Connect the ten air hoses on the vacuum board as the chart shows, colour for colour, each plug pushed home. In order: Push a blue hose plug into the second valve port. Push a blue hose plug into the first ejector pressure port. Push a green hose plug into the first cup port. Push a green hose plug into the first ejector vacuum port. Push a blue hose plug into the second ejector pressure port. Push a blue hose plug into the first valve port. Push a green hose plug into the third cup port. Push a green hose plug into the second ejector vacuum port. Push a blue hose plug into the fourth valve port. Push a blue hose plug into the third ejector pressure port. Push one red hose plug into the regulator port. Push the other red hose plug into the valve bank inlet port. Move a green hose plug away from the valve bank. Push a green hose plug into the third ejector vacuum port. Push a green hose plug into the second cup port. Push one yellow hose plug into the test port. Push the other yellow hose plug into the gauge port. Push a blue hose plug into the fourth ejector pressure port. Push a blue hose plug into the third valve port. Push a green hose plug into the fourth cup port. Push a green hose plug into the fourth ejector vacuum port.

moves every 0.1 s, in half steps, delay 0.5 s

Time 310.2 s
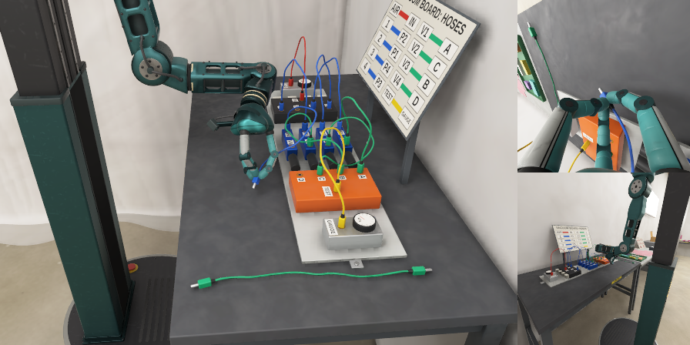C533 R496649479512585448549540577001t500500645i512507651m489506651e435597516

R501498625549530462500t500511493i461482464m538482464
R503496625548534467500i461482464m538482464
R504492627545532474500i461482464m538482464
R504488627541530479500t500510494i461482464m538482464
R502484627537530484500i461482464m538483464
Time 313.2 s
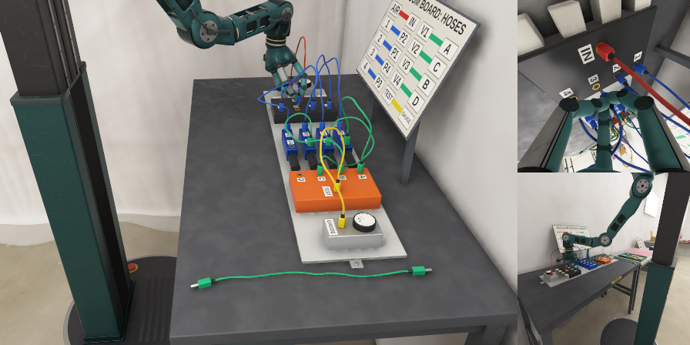C533 R524642571542581458562441448002t500501645i512507651m489506651e460584544

R499514498
R499516498i467481472m533481472
R501516497t500513491i467481473
R503518498i468481473m532482473
R504522495
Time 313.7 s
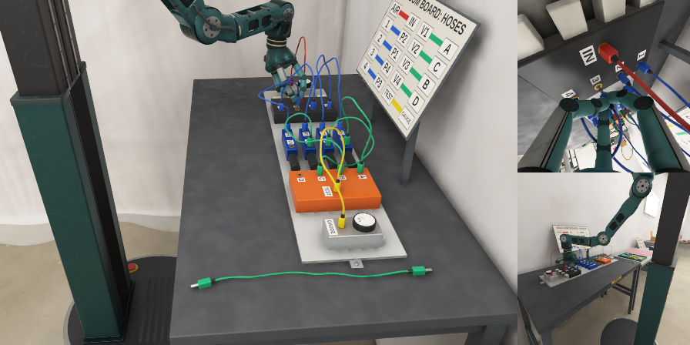C533 R524643571539579453561440448002t500501645i512507651m489506651e462583546

R506522494
R506526494
R506526494
R506526494
R506520494
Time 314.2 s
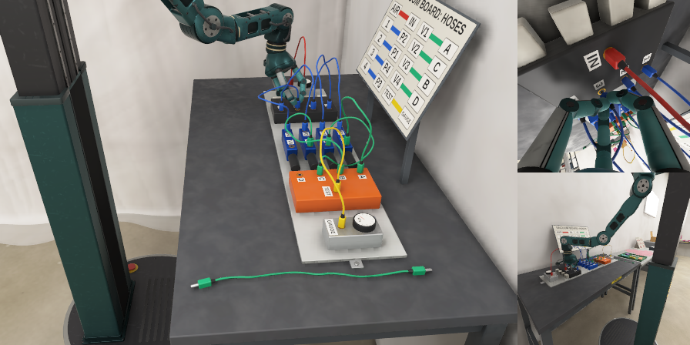C533 R524646571539579453561440448002t500501645i512507651m489506651e462582547

hold
hold
hold
hold
R502508496501500502500t500508495i471483477m529483477
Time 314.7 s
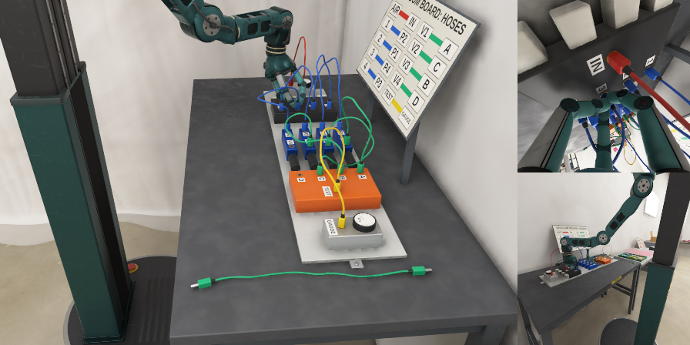C533 R524648571539579453560439448003t500502644i512507651m489506651e463582547

R502498499t500498501i482489489m518490489
R500498500500502500500t500483507i498499499m500500499
R500496500t500482508i502501501m497502501
R500492500t500478507i506504501m493504501
R498488501t500489503i506504501m493504501
R495482503t500493501m494504500
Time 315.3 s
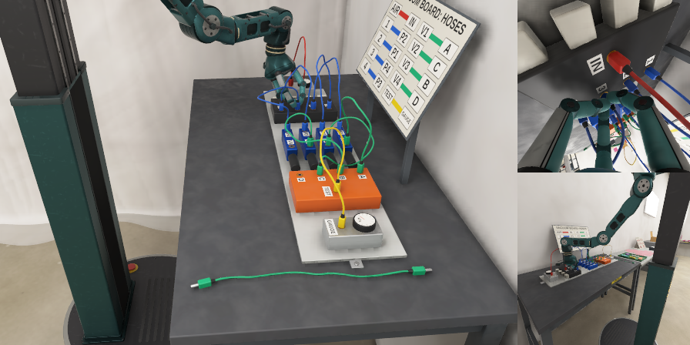C533 R524648571539579453560439448003t500502645i512507651m489506651e462582547

R492476505t500496500i501501500m498501500
R486464516t500499500
R477452527t500501500m501499500
R468434539
R457424544503502501500
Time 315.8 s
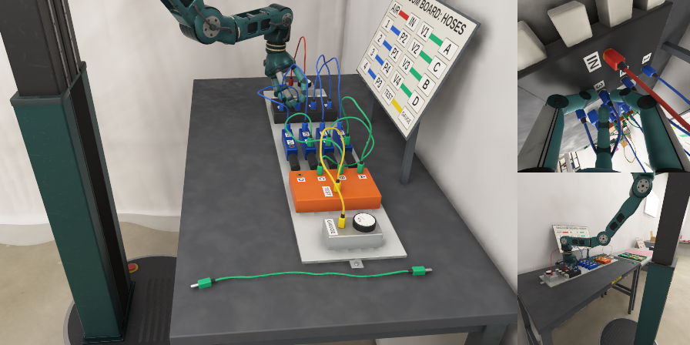C533 R523646571539579453560439448025t500480653i518510653m482510653e462583547

R440436528522512501500
R423458501542522502500
R417474465556528507500
R417482432563530510500
R429490403561532511500
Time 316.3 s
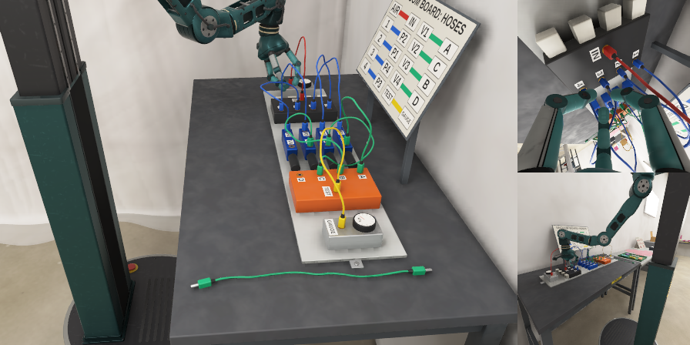C533 R518633578539579453560440447026t500479653i518511653m482511652e459583548

R446498385559534510500
R460504381553536509500
R469506387546538509500
R473508394543538508500
R475508400539540506500
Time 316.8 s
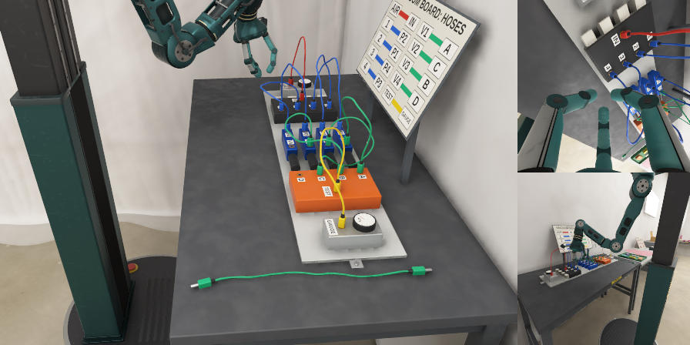C533 R497624572528595485548473416026t500479653i518511653m482511652e446593533

R475508404538544504500
R472508411535546504500
R468510416533548500500
R464512424531550497500
R460514436526560496500
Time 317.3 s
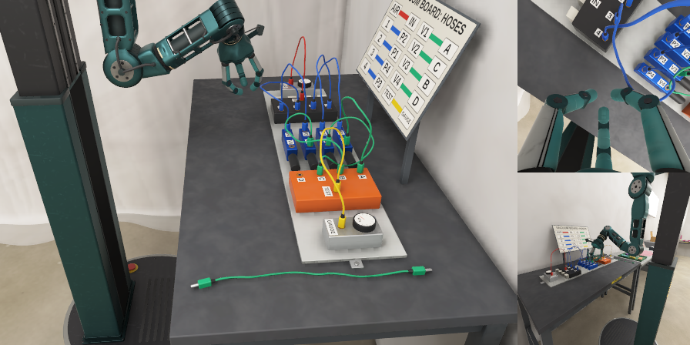C533 R488624544522595522518518403026t500479653i518511653m482511652e419598515

R456518452518568496500
R459520476511574498500
R466518495502578503500
R475514509495574508500
R481510514494564509500
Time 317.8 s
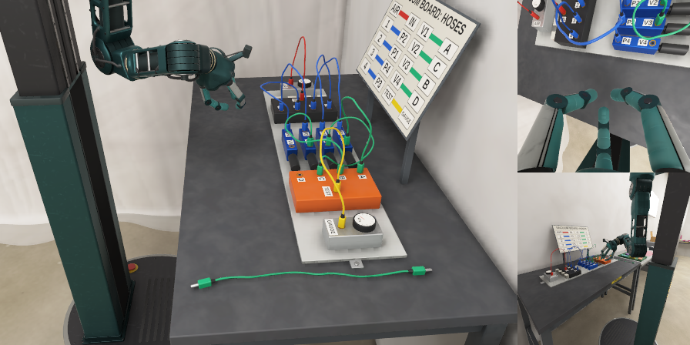C533 R480626522535585540478549415026t500479653i518511653m482511652e409595528

R484506512493544507500
R490504506495524503500
R492504503497514502500
R488504500498512504500e619480527
R492502503499512503500e679482510
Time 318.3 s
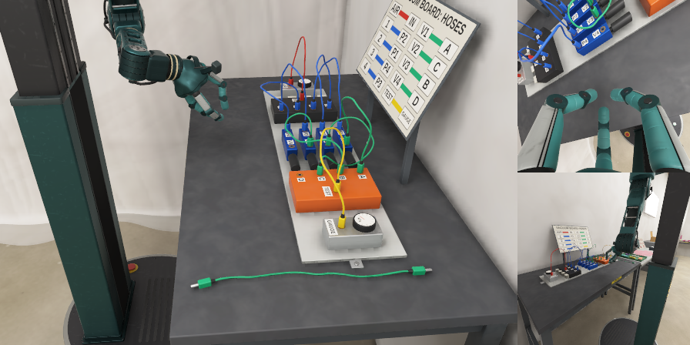C533 R471630518554583514432552448026t500479653i518511653m482511652e411583560

R503498505500508500500e646488491
R505498504502502499500e564496488
hold
hold
R494500499500500500500
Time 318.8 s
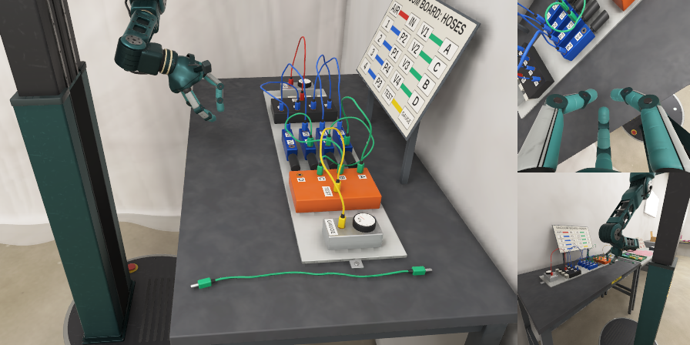C533 R468630519552585500421548462026t500479653i518511653m482511652e424573575

hold
hold
R503500501 B499500495
B498500488
B497500478
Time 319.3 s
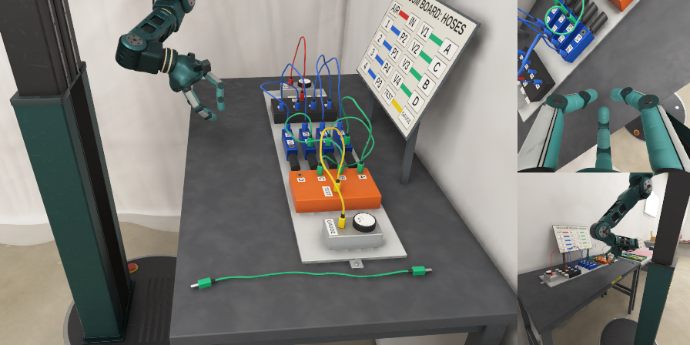C533 R469630520553585499421549464026t500479653i518511653m482511652e443571574

B496500470
Re492502503 B495500462
B494500455
B493500448
R499500498 B492500441
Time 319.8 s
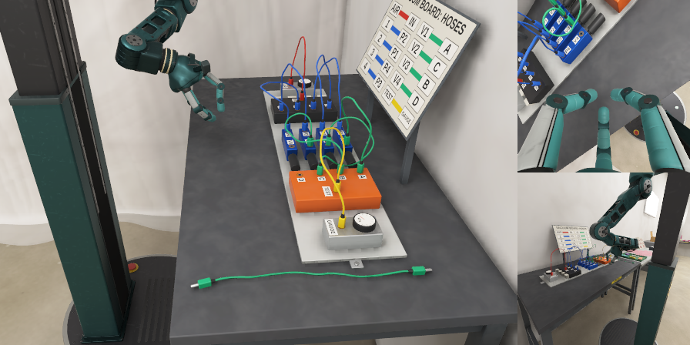C533 R468630518553585498420549465026t500479653i518511653m482511652e444571573

R499500498 B491501435
B490501429
B490501425
B490501423
B489501420
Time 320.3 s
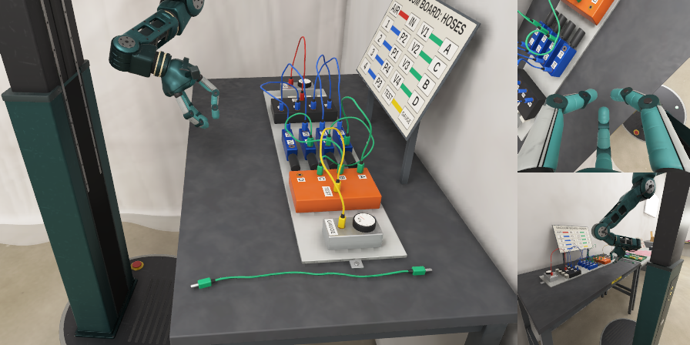C533 R465630508552585489415549479026t500479653i518511653m482511652e448571568

B488501417
B488501415
R499500498500502500500 B489501414
B489501415
B489501417
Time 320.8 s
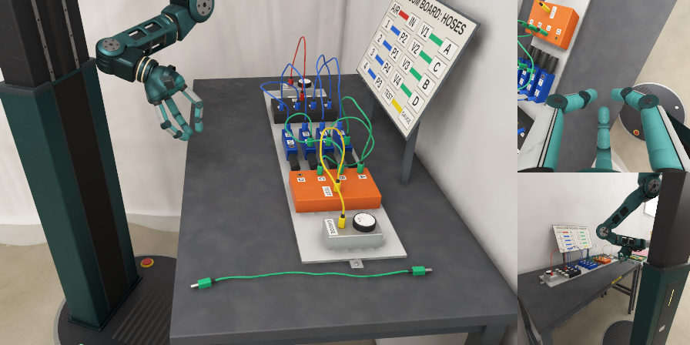C533 R456630492547585476413549502026t500479653i518511653m482511652e456571554

B489501420
B489501423
B489501427
B490501431
B492501437
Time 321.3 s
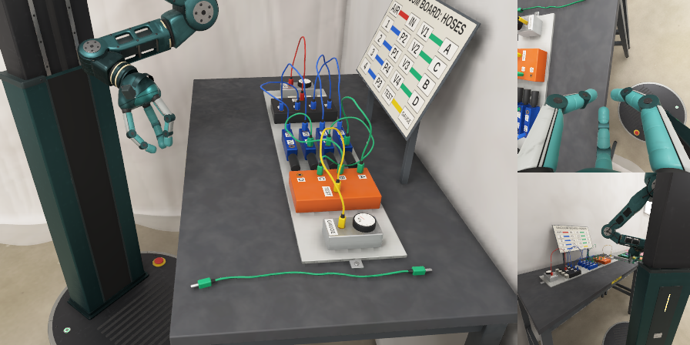C533 R441630477537585462418549530026t500479653i518511653m482511652e460571537

R501500502 B493501442
B493501449
B494501457
B495501464
B496500472
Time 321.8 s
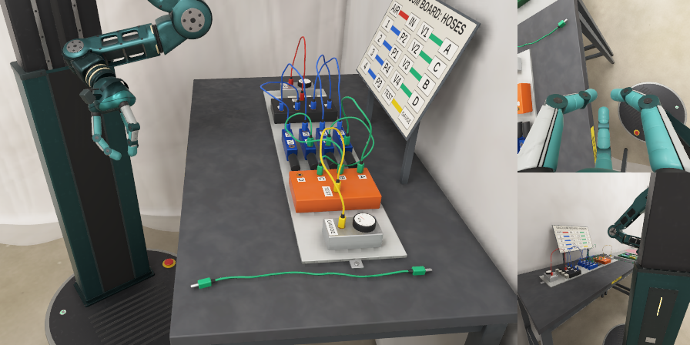C533 R424630469525585454429549551026t500479653i518511653m482511652e459571521

B497500480
R502500499500498500500 B499500489
B501500497
Re501500497 B506500507
Re500498486 B513501518
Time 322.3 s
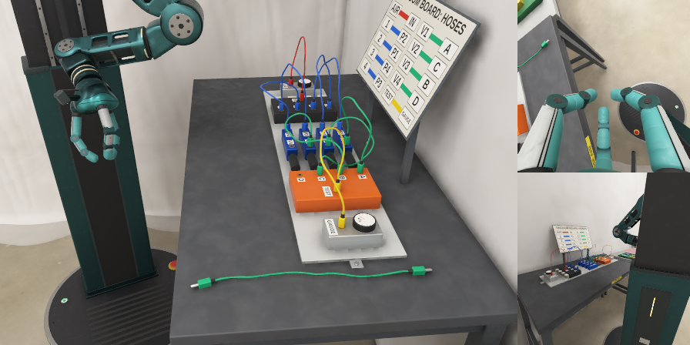C533 R413630467517585450439549562026t500479653i518511653m482511652e456571510

Re501498483 B521501530
Re503498482 B529501539
R504502495e504498483 B536502547
B542502557
B547503564
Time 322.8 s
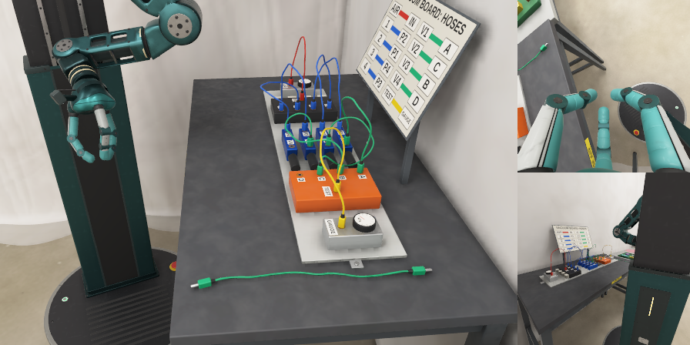C533 R413630466517585450439549562026t500479653i518511653m482511652e455571511

R503500501 B552503571
Re503500493 B555504575
B556504579
B557505580
B557504579
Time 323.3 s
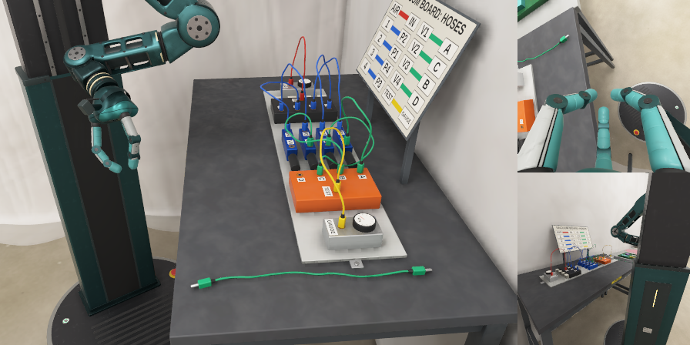C533 R432630455526585454429549551026t500479653i518511653m482511652e465571506

B556504577
B554504574
B550504570
B545503563
B539503554
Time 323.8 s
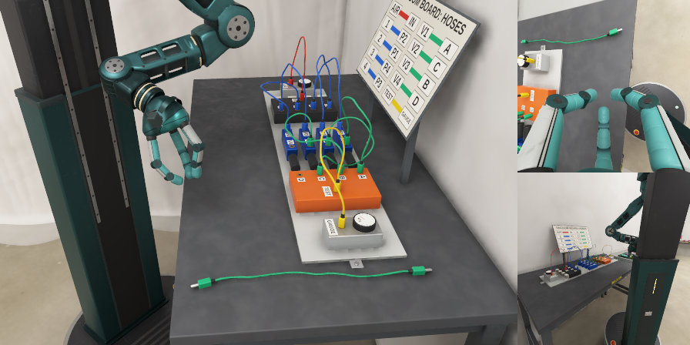C533 R465630447538585463417549528026t500479653i518511653m482511652e482571505

B533502545
B526502535
B519501524
B511501514
hold
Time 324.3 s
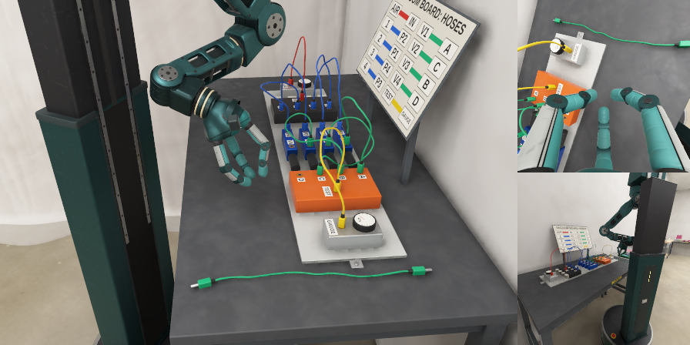C533 R497631447546585474413548506026t500479653i518511653m482511652e498571508

hold
hold
hold
R502500499
hold
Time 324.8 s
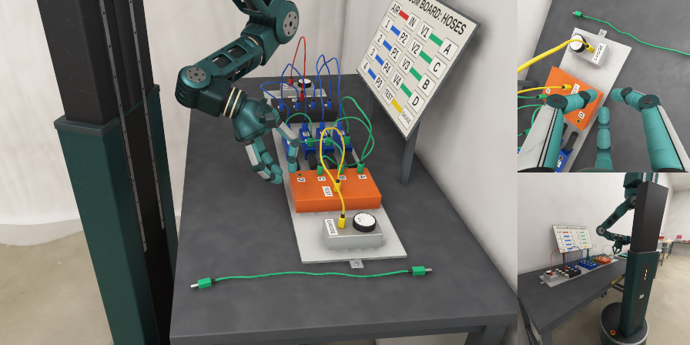C533 R510631449548585479413548497026t500479653i518511653m482511652e506571510

hold
hold
R500506481498496489500 B500500500
R506512461497492481500
R514514447498490478500
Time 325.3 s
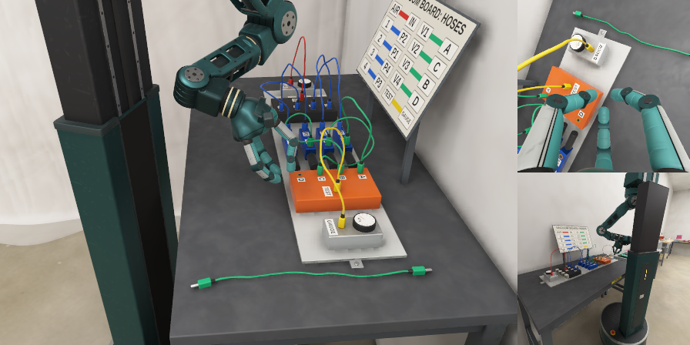C533 R509630450548585479413549497026t500479653i518511653m482511652e505571511

R519512441501492478500
R525512435502492480500
R540514425504490483500
R556516415507488484500
R570518411509488487500
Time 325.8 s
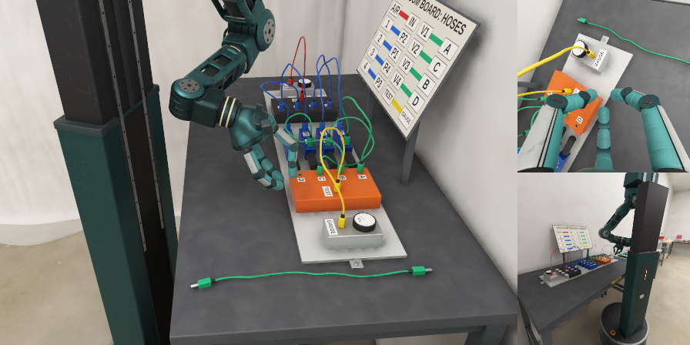C533 R510632444556580480417556493026t500479653i518511653m482511652e494576512

R578520411508490490500
R588522414507492493500
R593524423507494496500
R604526447509496499500
R611524473513498501500
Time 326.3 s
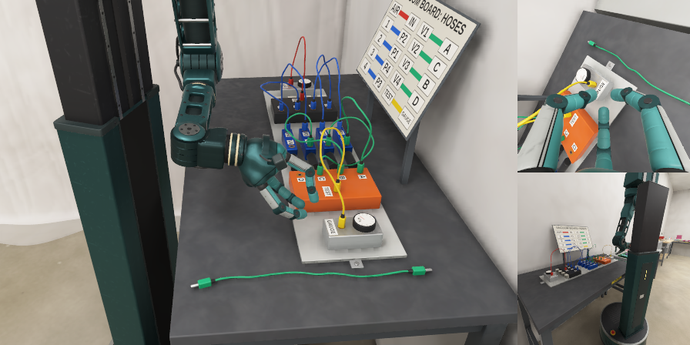C533 R521635425570571490429569489026t500479653i518511653m482511652e466591497

R600530498511500503500
R581536513508500502500
R553536514
R530528507501502502500
R514520503501502502500
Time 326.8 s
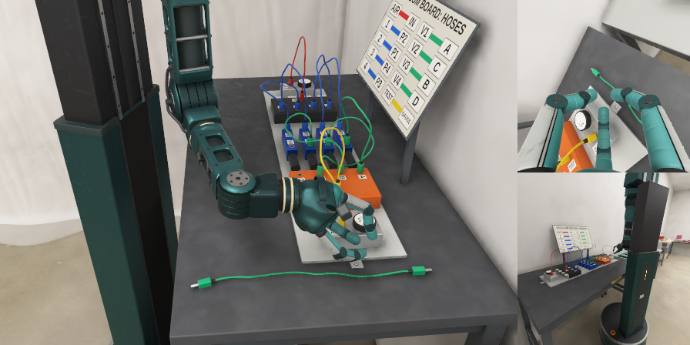C533 R547642407573568501432573490026t500479653i518511653m482511652e465598465

R507512503
R504506502
R503504501
hold
hold
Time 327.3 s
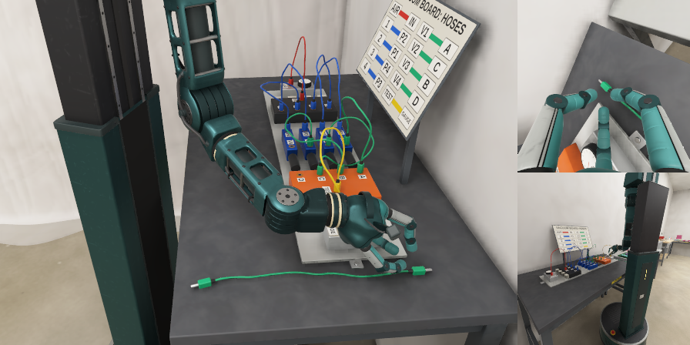C533 R563650409572570505431572495026t500479653i518511653m482511652e472597454

R510508501
R522518501500498500500
R529524501
R532526501
R527522502
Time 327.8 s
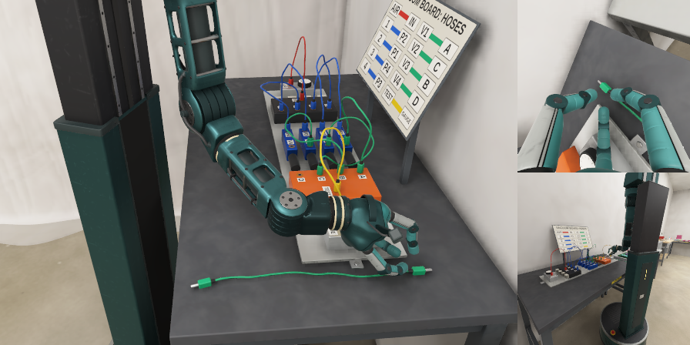C533 R564651410572570505431572495026t500479653i518511653m482511652e473597454

R519516500500498500500t500503500i497498500m502499500
R510510501t500505500i495497500m504498500
R504508500t500505500
R500506500t500505500i495497500m504498500
R500506500t500505500i495497500m504498500
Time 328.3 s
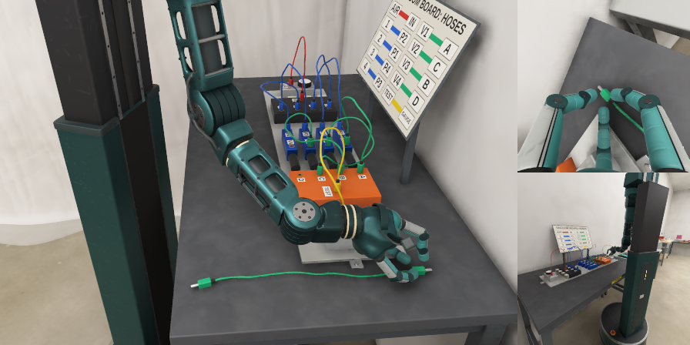C533 R570656410572570506431572494026t500479653i518511653m482511652e478596449

Rt500505500i497499500m502499500
R500506500t500507496i490494494m509495495
Rt500515490i478487484m521488485
R500506500t500520486i471483476m529483478
Rt500517488i468482473m531482475
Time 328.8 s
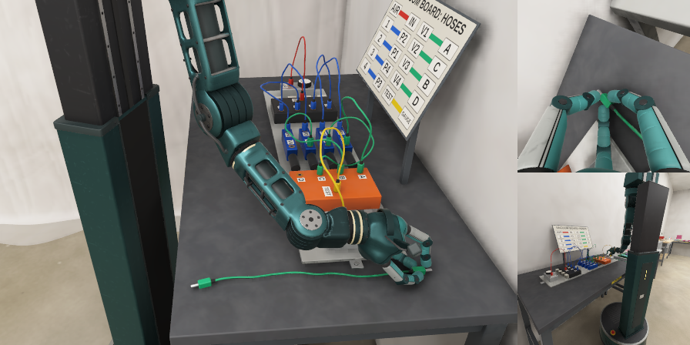C533 R572659410572569506431572494014t500486653i513508653m486508652e482595446

Rt500516489i465480468m534480470
Rt500516488i464479465m536479467
Ri463479464m537479466
R498502501t500514490i463479464m537479466
R500488504498496501500m537479465
